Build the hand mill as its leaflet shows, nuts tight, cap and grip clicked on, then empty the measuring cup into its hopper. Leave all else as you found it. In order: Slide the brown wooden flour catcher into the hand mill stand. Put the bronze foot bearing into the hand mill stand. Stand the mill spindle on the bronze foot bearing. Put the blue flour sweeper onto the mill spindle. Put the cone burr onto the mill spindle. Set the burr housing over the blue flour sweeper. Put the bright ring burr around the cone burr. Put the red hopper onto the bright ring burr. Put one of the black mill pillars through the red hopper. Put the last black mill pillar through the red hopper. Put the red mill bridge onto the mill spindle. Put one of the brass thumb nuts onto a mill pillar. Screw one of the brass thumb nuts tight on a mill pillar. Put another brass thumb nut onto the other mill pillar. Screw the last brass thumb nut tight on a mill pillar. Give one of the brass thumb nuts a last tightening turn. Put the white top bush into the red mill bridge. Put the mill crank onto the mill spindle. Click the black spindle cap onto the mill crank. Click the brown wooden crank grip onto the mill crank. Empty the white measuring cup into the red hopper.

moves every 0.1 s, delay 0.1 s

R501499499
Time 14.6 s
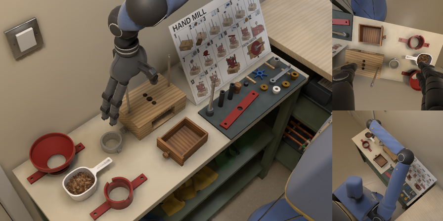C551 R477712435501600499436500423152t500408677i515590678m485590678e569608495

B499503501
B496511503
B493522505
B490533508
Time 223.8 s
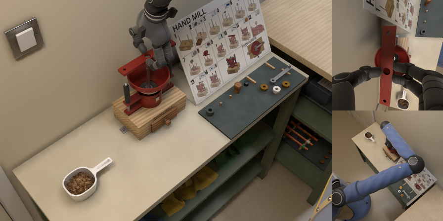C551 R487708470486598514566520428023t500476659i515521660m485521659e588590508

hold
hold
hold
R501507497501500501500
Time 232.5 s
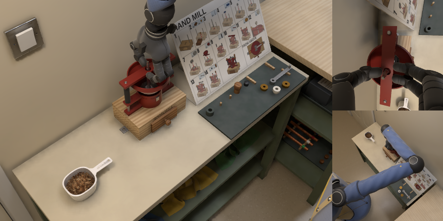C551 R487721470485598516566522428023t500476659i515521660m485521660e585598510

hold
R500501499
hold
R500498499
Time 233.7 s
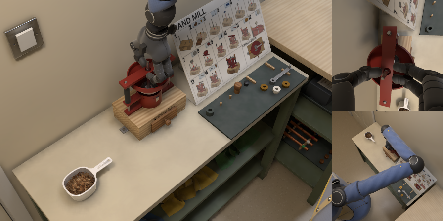C551 R487722470485598516566522428023t500476659i515521660m485521660e585599510

R500500498500501499500
R500501498
R500502498
R500498499
hold
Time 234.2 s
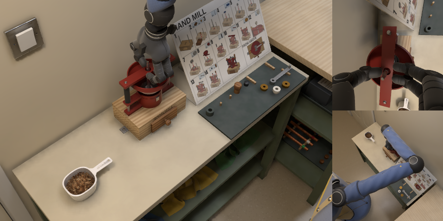C551 R487722470486598516566521428023t500476658i515521660m485521660e584599510

hold
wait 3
R500500498500500500500t500510495i500493497m500493497
Rt500503498i500497499m500497499
Rt500499500i500501500m500501500
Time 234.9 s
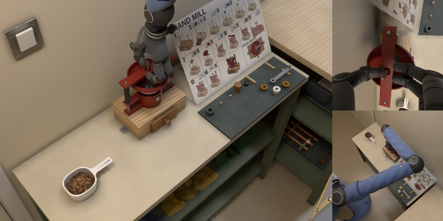C551 R487722470486598515566521428023t500476658i515521660m485521660e584599510

R500499498t500498500i500503500m500502500
R500497499t500497500i500504500m500504500
R500495499t500495500i500505500m500505500
R501492499i500505500m500506500
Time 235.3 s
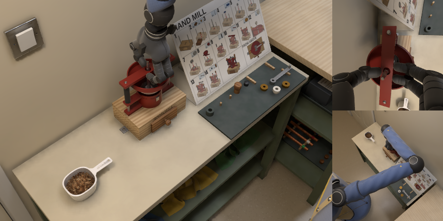C551 R487722470486598515566521428027t500474658i515523660m485523660e584599510

R501490498i500504500
R500488498
R500487498
R501491499
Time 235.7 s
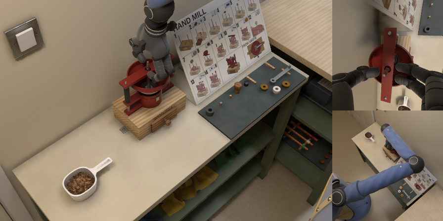C551 R487718470486598515566521428036t500470658i515528660m485528660e585597509

R501496499
hold
hold
R499502499495500495500
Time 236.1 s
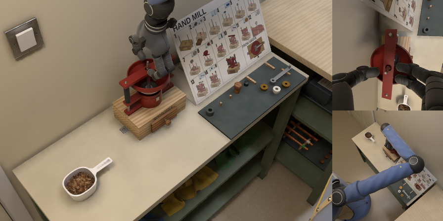C551 R487716470486598515566521428036t500470658i515528660m485529660e586596509

R499505500490500490500
R498508500489500490500
R499509500491500492500
R501508499
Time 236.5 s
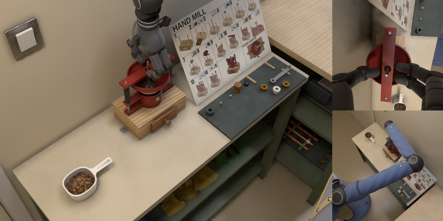C551 R486719470498600503567503426037t500470658i515529660m485529660e583599509

R501508499e497505500
hold
hold
hold
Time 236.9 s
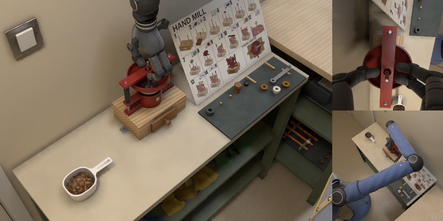C551 R487722470500600500567500426037t500470658i515529660m485529660e581601509

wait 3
R501499498
R501499497
R501499497
hold
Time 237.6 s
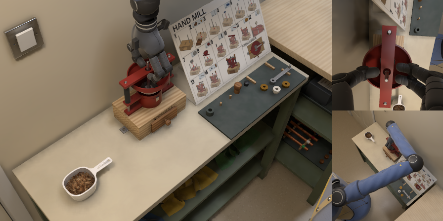C551 R487722470500600500567500426037t500470658i515529660m485529660e582601509

R502499498
hold
R501498498
R501498497
